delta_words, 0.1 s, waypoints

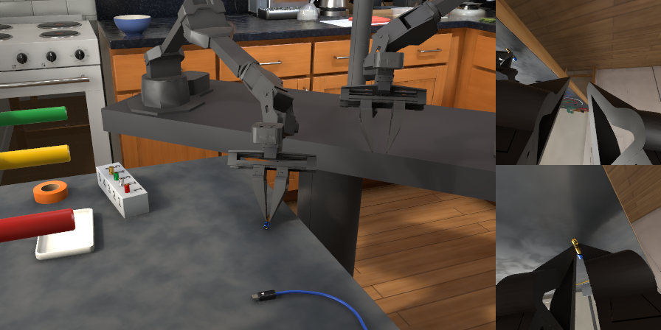R 34 413 739, -8 84 -54, 98 -1 -18, 5. L 235 321 823, -11 76 -63, 98 -1 -18, 23. Camera 433, 0 40 92, 100 0 0

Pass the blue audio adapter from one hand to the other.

R left 1 down 5 close 5 L right 0 tipaway 0
